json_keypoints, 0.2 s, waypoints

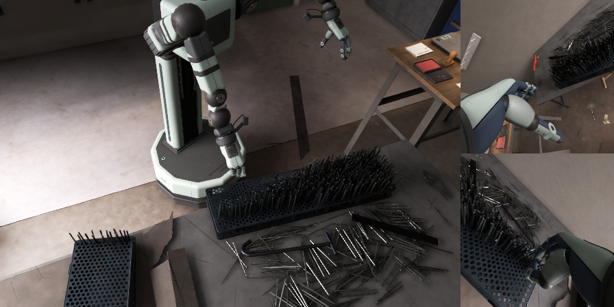R 532 -303 203, 7 12 -99, 89 -45 1, 5, tips 14 27 90, 15 52 92, 6 37 62, -8 34 55. L 504 221 409, 0 0 -100, -100 0 0, 81, tips 13 10 103, 18 -89 104, 3 -89 105, -11 -90 102. Base. Camera 986 -886 1161, -42 49 -76, 73 68 4
{"right": {"points": [523.5, -317.6, 321.4, 521.3, -297.6, 202.4, 543.4, -308.6, 202.7], "thumb": [14.3, 27.2, 90.2], "index": [15.0, 52.1, 91.9], "middle": [5.5, 36.9, 62.1], "ring": [-8.4, 33.6, 55.1]}, "left": {"points": [504.4, 221.3, 528.9, 453.8, 221.4, 409.0, 554.4, 221.4, 408.8], "thumb": [12.6, 10.3, 103.3], "index": [17.7, -89.0, 104.3], "middle": [3.4, -89.5, 105.3], "ring": [-10.6, -90.1, 102.1]}, "base": [0.0, 0.0, 0.000]}

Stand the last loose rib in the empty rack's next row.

{"right": {"points": [542.0, -270.3, 296.3, 542.2, -235.4, 180.9, 563.4, -247.9, 179.7], "thumb": [14.3, 27.3, 90.5], "index": [14.9, 51.5, 91.7], "middle": [5.5, 36.9, 62.3], "ring": [-8.4, 33.7, 55.1]}, "left": {"points": [504.3, 221.1, 528.9, 453.9, 221.1, 409.0, 554.5, 221.1, 408.8]}, "base": [-0.3, -0.7, 0.000]}
